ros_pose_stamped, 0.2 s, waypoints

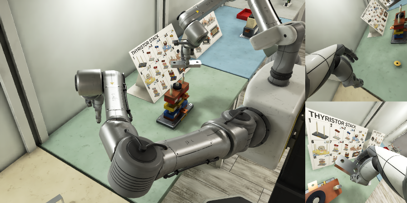R 518 -209 245, 0 -1 -100, 64 -77 1, 33, tips 14 26 134, 25 75 135, 7 75 136, -11 46 60. L 565 339 284, 0 0 -100, -76 65 0, 69, tips 12 -8 134, 26 -93 136, 7 -93 135, -11 -44 71. Base. Camera -81 903 987, 46 -64 -62, -81 -58 0
right_pose: {position: {x: 0.5177, y: -0.2093, z: 0.2446}, orientation: {x: 0.940, y: 0.341, z: -0.001, w: 0.003}}
right_gripper: {position: 0.0334}
right_thumb: {thumb_x: 0.0145, thumb_y: 0.0256, thumb_z: 0.1338}
right_index: {index_x: 0.0252, index_y: 0.0752, index_z: 0.1353}
right_middle: {middle_x: 0.0070, middle_y: 0.0752, middle_z: 0.1357}
right_ring: {ring_x: -0.0107, ring_y: 0.0462, ring_z: 0.0603}
left_pose: {position: {x: 0.5650, y: 0.3394, z: 0.2843}, orientation: {x: 0.421, y: -0.907, z: -0.001, w: 0.002}}
left_gripper: {position: 0.0692}
left_thumb: {thumb_x: 0.0116, thumb_y: -0.0079, thumb_z: 0.1335}
left_index: {index_x: 0.0259, index_y: -0.0932, index_z: 0.1357}
left_middle: {middle_x: 0.0072, middle_y: -0.0935, middle_z: 0.1352}
left_ring: {ring_x: -0.0108, ring_y: -0.0437, ring_z: 0.0710}
base: {forward: 0.0000, left: 0.0000, turn_left: 0.000}

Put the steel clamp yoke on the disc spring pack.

right_pose: {position: {x: 0.5103, y: -0.1737, z: 0.2630}, orientation: {x: 0.884, y: 0.468, z: 0.001, w: -0.002}}
right_gripper: {position: 0.0189}
right_thumb: {thumb_x: 0.0185, thumb_y: 0.0686, thumb_z: 0.1158}
right_index: {index_x: 0.0227, index_y: 0.0519, index_z: 0.1274}
right_middle: {middle_x: 0.0058, middle_y: 0.0525, middle_z: 0.1255}
right_ring: {ring_x: -0.0107, ring_y: 0.0462, ring_z: 0.0602}
left_pose: {position: {x: 0.5649, y: 0.3396, z: 0.2843}, orientation: {x: 0.421, y: -0.907, z: 0.000, w: 0.002}}
left_thumb: {thumb_x: 0.0117, thumb_y: -0.0078, thumb_z: 0.1335}
left_index: {index_x: 0.0258, index_y: -0.0933, index_z: 0.1357}
left_middle: {middle_x: 0.0072, middle_y: -0.0936, middle_z: 0.1353}
left_ring: {ring_x: -0.0108, ring_y: -0.0437, ring_z: 0.0711}
base: {forward: -0.0001, left: 0.0000, turn_left: 0.000}
